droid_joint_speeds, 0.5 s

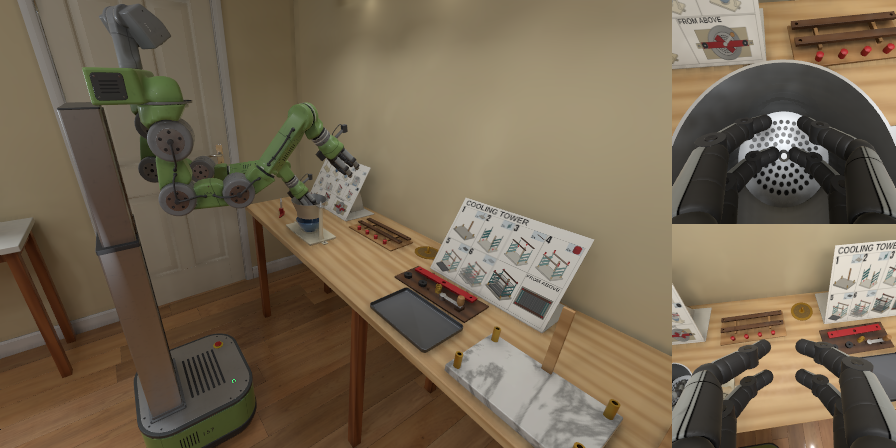R joints 14 -4 82 64 143 122 -137, 619 -307 380, 67 -8 -74, -11 -99 0, 25, tips 19 -21 146, 18 20 146, -18 20 147, -18 -20 147. L joints -22 -11 83 24 151 74 -95, 639 10 129, 57 -8 -82, -14 -99 0, 25, tips 18 21 147, 18 -21 147, -18 -12 144, -18 13 144. Torso joints 732. Base. Camera -40 -1219 668, 50 76 -41, 84 -55 1

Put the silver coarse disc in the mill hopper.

[0.00, 0.00, 0.00, 0.00, 0.00, 0.00, 0.00, 0.80, 0.000, 0.000, 0.000, 0.000, 0.000, 0.000, 0.000, 0.000, 0.000, 0.000, 0.000, 0.000, 0.00, 0.00, 0.11, 0.01, -0.04, 0.14, -0.07, 0.73, 0.000, 0.009, 0.000, 0.000, -0.008, 0.000, 0.000, -0.006, 0.001, 0.000, 0.006, 0.001, 0.000, 0.000, 0.000, 0.000]
